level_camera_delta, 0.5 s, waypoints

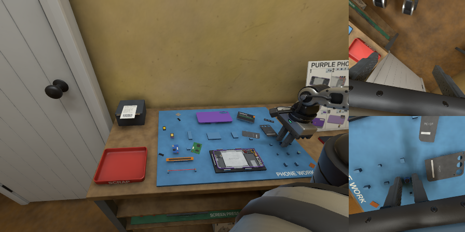R 421 444 384, 0 100 0, -6 0 100, 21. L -272 171 42, 0 100 0, -82 0 -57, 110. Base. Head -35 39. Camera 477, 0 64 77, 100 0 0

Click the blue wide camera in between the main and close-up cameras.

R500502500500500500488 L500500500 E501500
